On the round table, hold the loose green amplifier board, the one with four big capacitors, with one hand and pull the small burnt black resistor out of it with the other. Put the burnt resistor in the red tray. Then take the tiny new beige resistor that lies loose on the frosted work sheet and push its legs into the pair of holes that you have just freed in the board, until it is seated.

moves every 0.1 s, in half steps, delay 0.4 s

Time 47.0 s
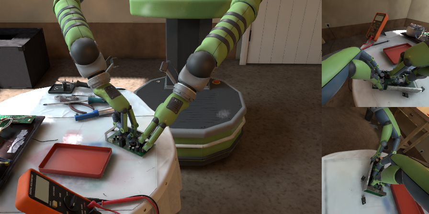C532 R468647448496600503573505432000t519547645i523577644m507533581e423567549 L490644435452587513527500596028t516483647i524443644m507436642e573567529

Rt499501500i499503500
Rt500502500i500503501
Rt500502500
R499504498
hold
R500504500t499498500i500499500
Rt499496500i501499500
Rt499495501
Rt499497501
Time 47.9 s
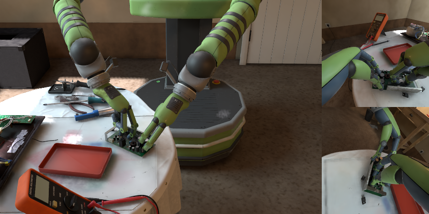C532 R468647448496600503574505432000t519548645i523578644m507534581e423567549 L490644435452587513527500596028t516483647i524443644m507436642e573567529

Rt499500500i500493500
Rt500503500i500489500
Rt500506499
Rt500507499i499490500
Rt501510498
Rt500509498i497493499
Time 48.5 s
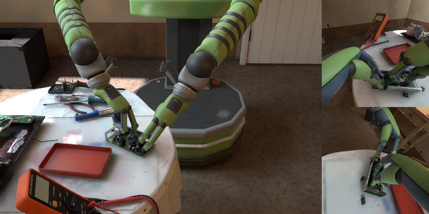C532 R468647448496600503573505432000t519546646i524574644m507533581e423567549 L490644435452587513527500596028t516483647i524443644m507436642e573567529

Rt501510497i497496498
Rt501510497i497499497
Ri498502498
Rt500505499i499503498
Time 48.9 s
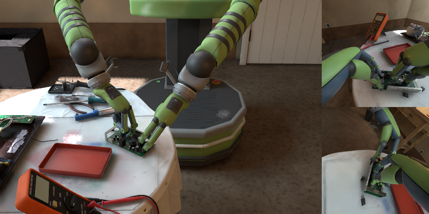C532 R468647448496600503574505432000t520549645i524569645m507534581e423567549 L490644435452587513527500596028t516483647i524443644m507436642e573567529

Rt499499501i501502500
Rt498494502i503499501
hold
Ri501495502
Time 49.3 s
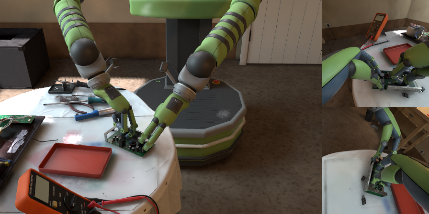C532 R468647448496600503574505433000t520553644i521573643m507534581e423567549 L489644435452587513527500596028t516483647i524443644m507436642e573567529

Rt498496501i500494502
R498496501i499494502
R497490502
R498480504t499500500i499498500
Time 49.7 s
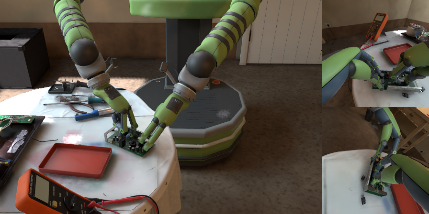C532 R468647448496600503574505432000t520549645i524572643m507533581e423567549 L489644435452587513527500596028t516483647i524443644m507436642e573567529

R497472502t500501500i499501498
R498474501i499507498
R501484502t500501500i500506498
Ri500502500
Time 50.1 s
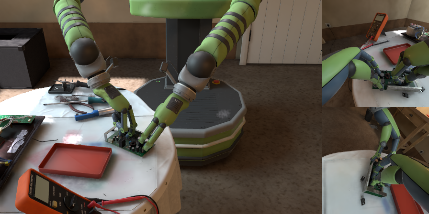C532 R468646448496600503574505432000t519547646i523569646m507533581e423566549 L489644435452587513527500596028t516483647i524443644m507436642e573567529

Ri501498500
R501496502 Lt501475500m500504498
hold
Rt498487500i500491500
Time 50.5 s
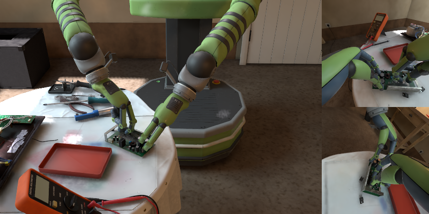C532 R467643448496600504573506432000t519549646i523574643m507533581e422564549 L489644435452587513527500596028t516483647i524443644m507436642e573567529

Rt497481501i502492502
Ri502492502
Ri500491500
Rt497489500i498489498
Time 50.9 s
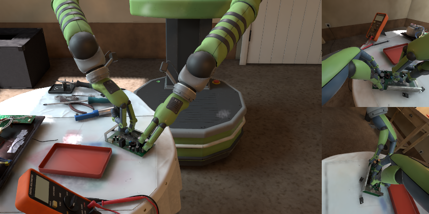C532 R467643448496600504573506432000t519549645i523572644m507533581e422564549 L489644435452587513527500596028t516483647i524443644m507436642e573567529

Rt497485500i498491498
Rt497482500
Rt497481500
Rt496481500
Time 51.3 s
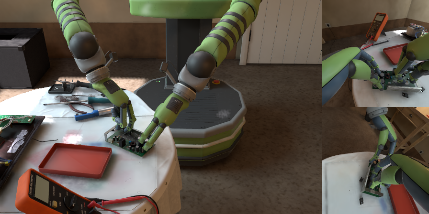C532 R468643448496600504574505432000t518537646i525560645m507533581e422564549 L489644435452587513527500596028t516482647i524443644m507436642e573567529

Rt496481500
hold
Rt497485499
Rt497489499
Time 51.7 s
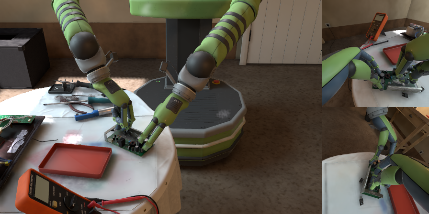C532 R468643448496600503574505433000t517533647i523553643m507532581e422564549 L489644435452587514527500596028t516482647i524443644m507436642e572567529

Rt498493499
Rt498497499
R494500502502508499500t499499499
R497498500502522496500t499499499
R498496497504536495500
R499496498505544494500t498496500e490484503
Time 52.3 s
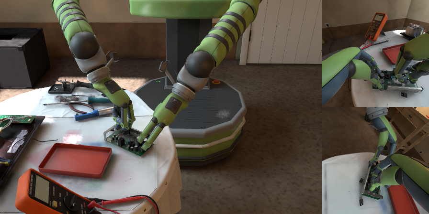C532 R468643448496600503574505432000t517532647i523553643m507532581e422564549 L489644435452587514527500596028t516482647i524443644m507436642e572567529

R500496497504546492500t498493500
R502498499504546492500t497490500
R503496498504546492500t497488500
R502496499504546492500t497488500
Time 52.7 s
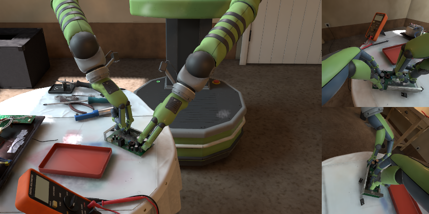C532 R468642448499600506561505421000t517533646i523553643m507533581e420562550 L489644435452587514527500596028t516482647i524443644m507436642e572567529

R500496497504546492500e501476494
R500496497504546492500t498492500
R502496499504546492500t498496500
R502496499504546492500t499501500
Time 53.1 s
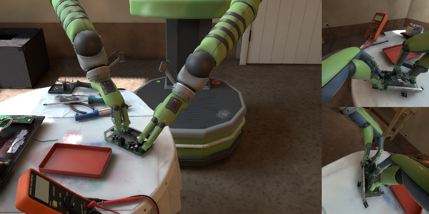C532 R468642447505600508541505409000t516529646i523553643m507533581e419557550 L489644435452587514528500596028t516482647i524443644m507436642e572567529

R502498499507546492500t500505500e508486494
R502500499507546492500
R503504500505546494500
R502506499504548492500t499501500
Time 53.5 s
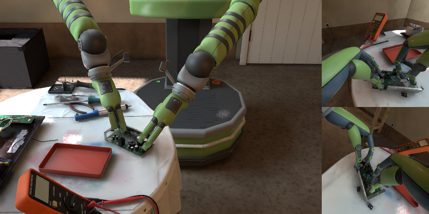C532 R469642447513599508513506401002t516526647i523553643m507532581e419553549 L489644435452587514528500596028t516482647i524443644m507436642e572567529

R502506499504546492500
R502508499504546492500
R503508498505540494500
R503508498504534495500e514512492
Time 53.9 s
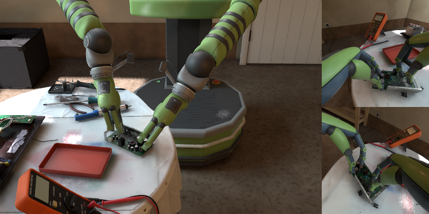C532 R469643446520598507486509401000t517530646i523553643m507533581e420551548 L489644435452587514528500596028t516482647i524443644m507436642e572567529

R503506500502524496500
hold
R501500502500506500500i500500501
hold
